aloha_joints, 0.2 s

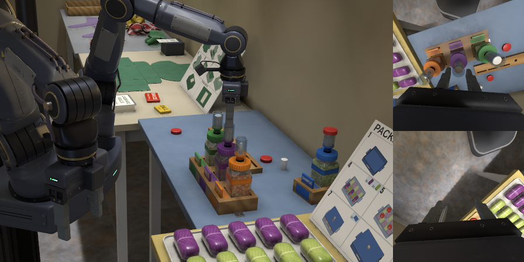R joints 37 7 2 86 -17 75 -19, 353 -503 236, 0 0 -100, 24 97 0, 76. L joints -56 46 -64 83 21 74 5, 498 118 211, 0 0 -100, -17 98 0, 35. Torso joints 502. Base. Camera 727 -1217 742, -22 90 -39, 97 25 3
[-0.972, 0.804, -1.108, 1.448, 0.365, 1.287, 0.089, 0.32, 0.638, 0.129, 0.030, 1.500, -0.298, 1.317, -0.324, 0.69, 0.502, 0.000, 0.000, 0.000]

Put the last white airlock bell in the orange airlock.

[-0.933, 0.795, -1.108, 1.381, 0.352, 1.339, 0.077, 0.32, 0.637, 0.130, 0.030, 1.500, -0.298, 1.317, -0.323, 0.69, 0.502, 0.000, 0.000, 0.000]
